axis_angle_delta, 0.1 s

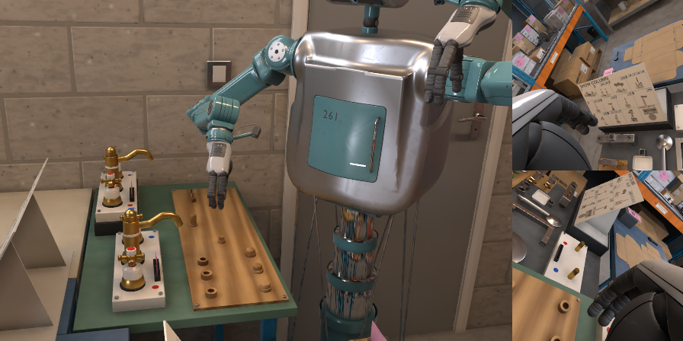R 379 -185 189, 0 0 -100, 87 49 0, 36, tips 15 21 124, 21 72 125, 4 72 125. L 401 318 530, 0 0 -100, -100 0 0, 96, tips 15 12 123, 21 -106 124, 4 -106 125. Base. Camera 1289 598 696, -75 -56 -34, -61 79 3

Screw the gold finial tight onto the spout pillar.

done
